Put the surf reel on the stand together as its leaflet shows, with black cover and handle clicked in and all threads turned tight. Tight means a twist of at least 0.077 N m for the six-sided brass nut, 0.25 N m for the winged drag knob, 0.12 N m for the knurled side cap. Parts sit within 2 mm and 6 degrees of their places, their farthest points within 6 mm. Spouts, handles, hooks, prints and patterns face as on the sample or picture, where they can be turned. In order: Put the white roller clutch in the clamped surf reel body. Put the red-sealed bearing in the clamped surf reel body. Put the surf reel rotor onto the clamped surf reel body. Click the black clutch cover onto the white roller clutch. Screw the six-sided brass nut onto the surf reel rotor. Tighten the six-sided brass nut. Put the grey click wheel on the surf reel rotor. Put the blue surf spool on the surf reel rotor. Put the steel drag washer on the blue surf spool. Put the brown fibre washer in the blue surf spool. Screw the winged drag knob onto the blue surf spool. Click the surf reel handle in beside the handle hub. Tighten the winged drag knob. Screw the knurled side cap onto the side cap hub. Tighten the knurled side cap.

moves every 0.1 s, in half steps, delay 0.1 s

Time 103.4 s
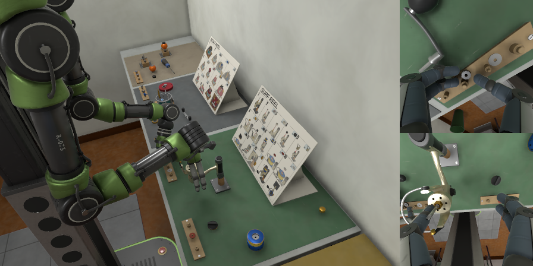C539 R476696436500600500532500405114t500432644i512563647m488563647e411637367 L441734494500600500455500410023t500521630i512481631m488481631e380638476

R517502494t500507502
R517502491t500508503
R512502487t500509503
R510502484t500510503
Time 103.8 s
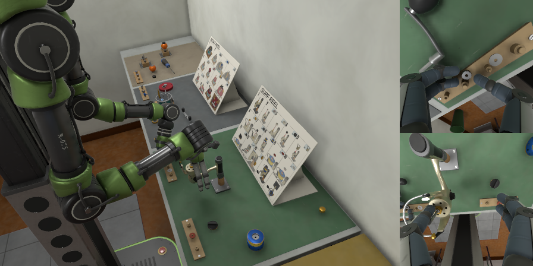C539 R480695436500600500532500405113t500433645i512563647m488563647e413638368 L442734495500600500455500410023t500521630i512481631m488481631e380638476

R505502483t500510502
R498504482
R494504483
R487504488
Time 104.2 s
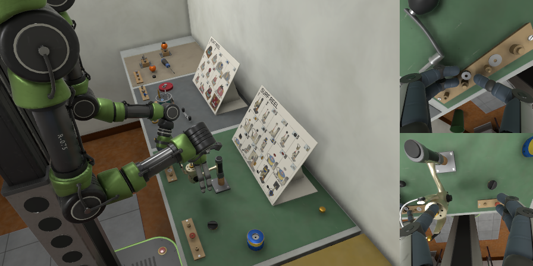C539 R481695433500600501531500405106t500440646i512563647m488563647e412638368 L442734494500600500455500411023t500521630i512481631m488481631e380638476

R483502492t500501501
R480502495t500499500
R480502498t500496499
R482502499t500494499
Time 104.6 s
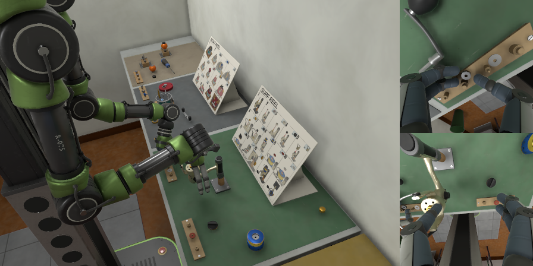C539 R478696432500600500531500405102t500444647i512563647m488563647e410637367 L442734494500600500455500411023t500521630i512481631m488481631e380638476

R482500502t500492498
R482500505t500490498
R482502507t500489498
R482502510t500486497
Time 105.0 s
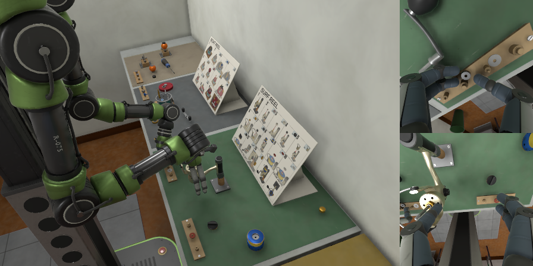C539 R476695432501600500531500405101t500445647i512563647m488563647e409637366 L442734494500600500455500411023t500521630i512481631m488481631e380638476

R485502513t500484496
R490502516t500483496
R498502517t500488496
R502502516
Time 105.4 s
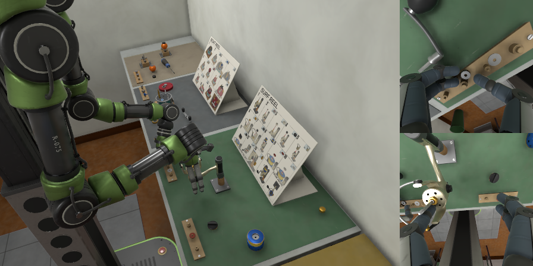C539 R474696434500600500532500405117t500429644i512563647m488563647e409637365 L441734494500600500455500410023t500521630i512481631m488481631e380638476

R506502508t500504501
R510500504t500507503
R510500501t500507503
R513500501t500505502
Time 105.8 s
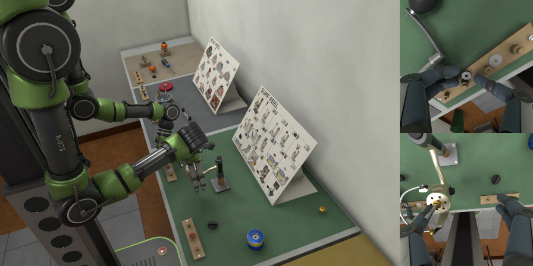C539 R476696436500600500532500405115t500431644i512563647m488563647e411637366 L442734494500600500455500410023t500521630i512481631m488481631e380638476

R514500500t500506501
R517500497t500507501
R517502494
R515502490t500508502
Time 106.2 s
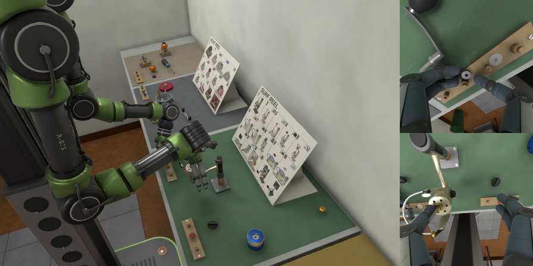C539 R478695436500600500532500405114t500432644i512563647m488563647e413637368 L441734495500600500455500410023t500521630i512481631m488481631e380638476

R512502487t500508502
R508502486t500509503
R504504484
R497504483t500506502
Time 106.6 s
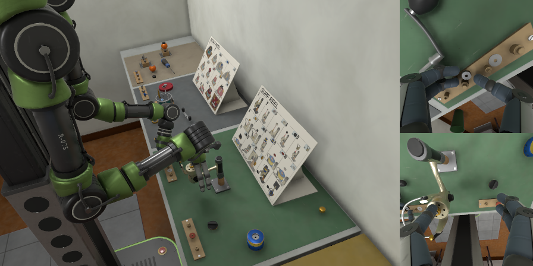C539 R481695435500600501531501405109t500437646i512563647m488563647e413638369 L442734494500600500455500411023t500521630i512481631m488481631e380638476

R493504485t500505501
R487504488
R481504490t500502500
R477502489t500502500
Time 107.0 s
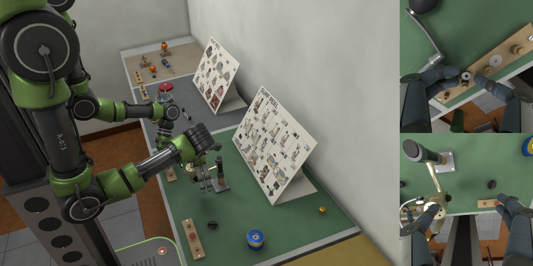C539 R481695433501600501530500405107t500439646i512563647m488563647e412637368 L442734495500600500455500410023t500521630i512481631m488481631e380638476

R473502491t500501500
R469504492
R496500499500500500500t500500499
R497500497t500499500
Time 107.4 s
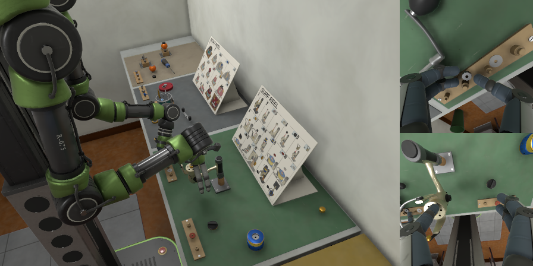C539 R480695433502600501527500404107t500439646i512563647m488563647e410637367 L442734495500600500455500410023t500521630i512481631m488481631e380638476

Rt500498500
Rt500498500
hold
Rt500498500
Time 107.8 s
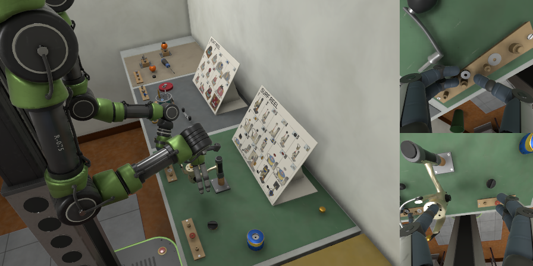C539 R480695433502600501527500404108t500438646i512563647m488563647e411637367 L441734494500600500455500410023t500521630i512481631m488481631e380638476

Rt500497500 Lt500497500i500503500m500503500
Rt500497499 Lt500495500i500505500m500506500
R497502497499498504500t500497499 L497502500t500495500i500505500
R499504496 Lt500495500i500505500m500506500
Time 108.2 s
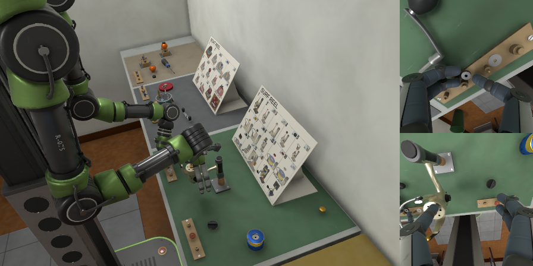C539 R480695433502600501528500404109t500437646i512563647m488563647e411637367 L442734494500600500455500411015t500516630i512484631m488485631e380638476

R501502496t500497499 Lt500495500i500505500m500501500
R501502490499488501500t500497499 Lt500495500i500505500m500500499
R498502484500474500500 Lt500495500i500506500
R493502485500464500500 Lt500495500i500506500
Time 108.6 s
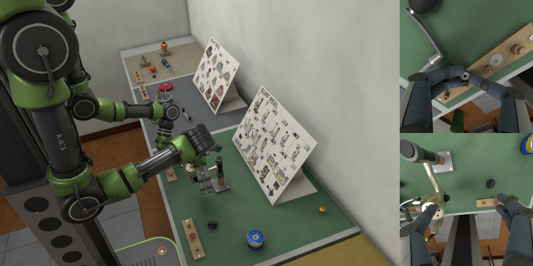C539 R482695432501600500532500405113t500433645i512563647m488563647e412638369 L442734495500600500455500411006t500511630i512490631m488486631e380638476

R481502488499458501500 Lt500500499i500506500
R469500498500454503500t500502501 Lt500499499i500501499m500502499
R461502506499452504500t500502501 Lt500497497i500500498m500504498
R456504505497456506500t500501500 Lt500496498i500499499
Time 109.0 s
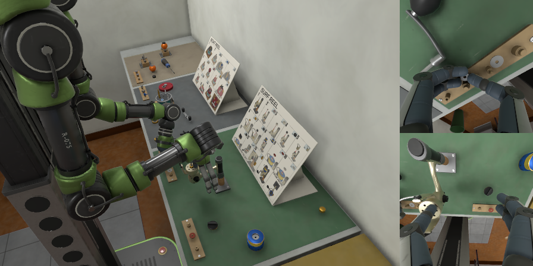C539 R484695434503600501548500412108t500438646i512563647m488563647e415638370 L442734495499600500455500410003t500510629i512493630m488485631e380638476

R453506497 Li500501499
Rt500494498 Lm500504498
Rt500490498 Lt500497499i500502499m500505498
Rt500488498
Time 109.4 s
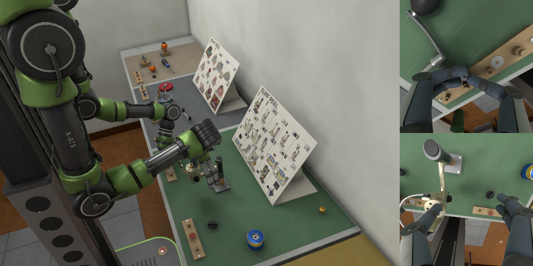C539 R484694436504600502553500415102t500444647i512563647m488563647e416638371 L442734495500600500455500410002t500508628i512494630m488485631e379638476

Rt500486497 Lt500496498m500506498
R464510485t500485496 L494496497
R484510493t500483496 L494488497
R500510500t500482495 L494476497
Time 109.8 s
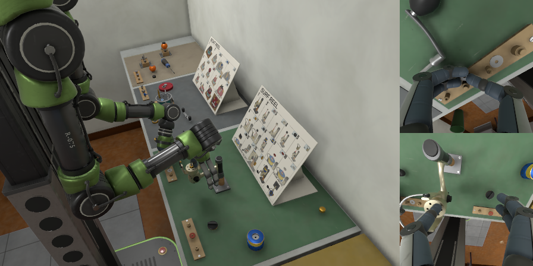C539 R484694435503600502553500415103t500443647i512563647m488563647e416638371 L442734495500600500455500411001t500508628i512495629m488485631e379638476

R507510498t500481495 L494464497t500498499i500499500m500505497
R506508497t500482495 L496462499i500499501
R501506499t500482495 L500470500
Rt500484495 L501480501
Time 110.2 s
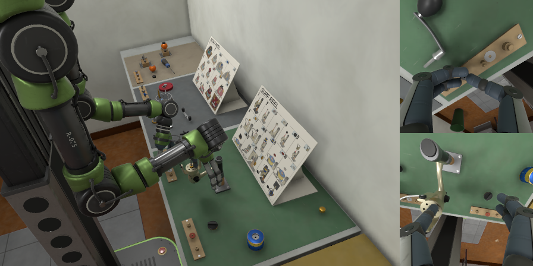C539 R486695434500600501558500419110t500436646i512563647m488563647e421638374 L441728494500600500455500411001t500508628i512495629m488485631e377638475

Rt500485495
hold
hold
hold
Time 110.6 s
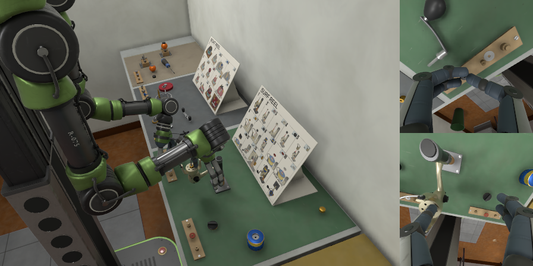C539 R486695434500600500560500420111t500435646i512563647m488563647e422638375 L442727494500600500455500411001t500508628i512495629m488485631e377638475

Rt500487495
L496502501
L497502503
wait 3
R485504505
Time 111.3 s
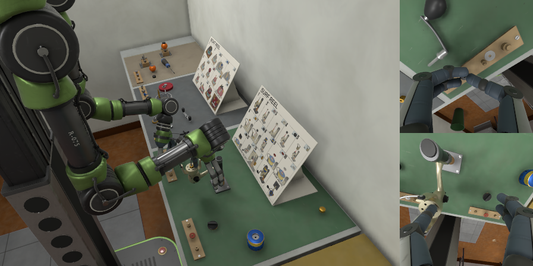C539 R486695435500600500560500420111t500435645i512563647m488563647e422638375 L442727494500600500455500410001t500508628i512495629m488485631e377638475

R480504506t500488496
R485504505
R493504502
Rt500485496
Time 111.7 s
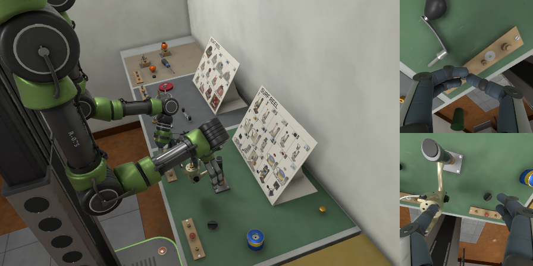C539 R486695435500600500560500420109t500437645i512563647m488563647e421638374 L442727494500600500455500411001t500508628i512495629m488485631e377638475

R494504500 Li500498502m500506497
hold
hold
hold
